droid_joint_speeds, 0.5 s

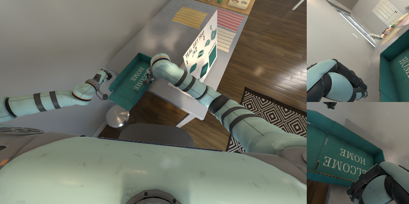R joints 47 12 -49 100 60 -107 71, 424 55 904, -12 -8 -99, 84 52 -14, 0, tips 11 35 101, 20 36 103, 4 40 104. L joints 16 79 -54 125 -21 -50 122, 433 302 903, 53 -10 -84, -84 10 -54, 0, tips 13 -36 104, 18 -44 106, 4 -41 105. Torso joints 295. Base. Head 6 63. Camera 91 8 1400, 38 4 -92, 10 -100 -1

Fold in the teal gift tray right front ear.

[0.43, -0.26, -0.06, -0.90, 0.02, 0.47, -0.30, 1.00, -0.003, -0.025, 0.010, 0.002, 0.014, 0.007, -0.001, 0.008, 0.005, -0.36, -0.02, 0.33, -0.49, -1.93, 0.60, 1.28, 1.00, 0.000, 0.000, 0.000, 0.000, 0.000, 0.000, 0.000, 0.000, 0.000, 0.000, 0.000, 0.000, 0.000, 0.00, 0.00]
